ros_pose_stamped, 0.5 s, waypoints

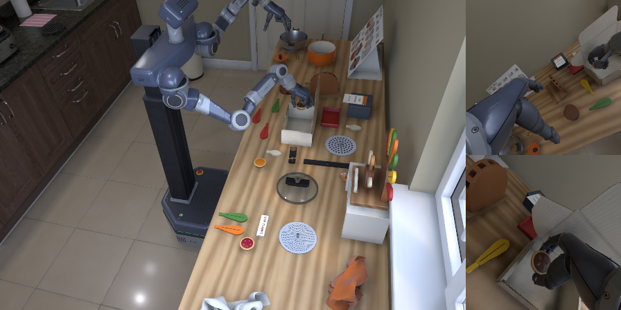R 584 118 115, 0 0 -100, 99 16 0, 46, tips 15 15 124, 24 76 126, 6 77 125, -10 42 57, -22 41 52. L 413 375 381, 0 0 -100, -100 0 0, 96, tips 15 12 123, 24 -105 124, 6 -106 125, -10 -40 66, -22 -39 60. Base. Camera 732 -1437 1279, -24 68 -69, 96 25 -8
right_pose: {position: {x: 0.5837, y: 0.1176, z: 0.1146}, orientation: {x: -0.646, y: -0.763, z: -0.001, w: 0.000}}
right_gripper: {position: 0.0463}
right_thumb: {thumb_x: 0.0152, thumb_y: 0.0152, thumb_z: 0.1244}
right_index: {index_x: 0.0240, index_y: 0.0761, index_z: 0.1256}
right_middle: {middle_x: 0.0061, middle_y: 0.0768, middle_z: 0.1249}
right_ring: {ring_x: -0.0096, ring_y: 0.0423, ring_z: 0.0571}
right_little: {little_x: -0.0218, little_y: 0.0412, little_z: 0.0519}
left_pose: {position: {x: 0.4135, y: 0.3749, z: 0.3810}, orientation: {x: 0.707, y: -0.707, z: 0.000, w: 0.002}}
left_gripper: {position: 0.0960}
left_thumb: {thumb_x: 0.0151, thumb_y: 0.0123, thumb_z: 0.1230}
left_index: {index_x: 0.0239, index_y: -0.1054, index_z: 0.1243}
left_middle: {middle_x: 0.0059, middle_y: -0.1062, middle_z: 0.1253}
left_ring: {ring_x: -0.0102, ring_y: -0.0397, ring_z: 0.0661}
left_little: {little_x: -0.0217, little_y: -0.0387, little_z: 0.0599}
base: {forward: 0.0000, left: 0.0000, turn_left: 0.000}

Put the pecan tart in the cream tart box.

right_pose: {position: {x: 0.5871, y: 0.1161, z: 0.0838}, orientation: {x: -0.647, y: -0.762, z: 0.000, w: 0.001}}
right_gripper: {position: 0.0317}
right_thumb: {thumb_x: 0.0158, thumb_y: 0.0216, thumb_z: 0.1241}
right_index: {index_x: 0.0237, index_y: 0.0715, index_z: 0.1244}
right_middle: {middle_x: 0.0061, middle_y: 0.0754, middle_z: 0.1247}
right_ring: {ring_x: -0.0097, ring_y: 0.0424, ring_z: 0.0571}
right_little: {little_x: -0.0212, little_y: 0.0404, little_z: 0.0523}
left_pose: {position: {x: 0.4128, y: 0.3748, z: 0.3812}, orientation: {x: 0.707, y: -0.707, z: 0.000, w: 0.002}}
left_thumb: {thumb_x: 0.0151, thumb_y: 0.0120, thumb_z: 0.1231}
left_index: {index_x: 0.0231, index_y: -0.1057, index_z: 0.1242}
left_middle: {middle_x: 0.0060, middle_y: -0.1062, middle_z: 0.1253}
left_ring: {ring_x: -0.0102, ring_y: -0.0407, ring_z: 0.0663}
left_little: {little_x: -0.0211, little_y: -0.0387, little_z: 0.0603}
base: {forward: -0.0007, left: 0.0001, turn_left: 0.000}
